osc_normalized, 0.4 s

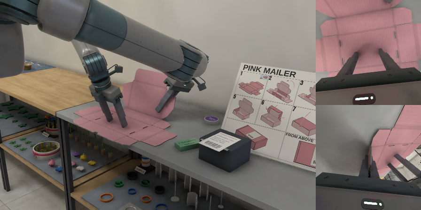R 676 -76 45, -27 49 -83, -95 -1 30, 2. L 514 7 18, 35 0 -94, 0 -100 0, 75. Base. Camera -244 -878 492, 71 62 -33, 66 -75 1

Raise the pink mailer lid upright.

[-0.104, -0.011, 0.135, 0.004, -0.144, -0.006, 1.00, 0.000, 0.000, 0.000, 0.000, 0.000, 0.000, -0.18, 0.000, 0.000, 0.000]
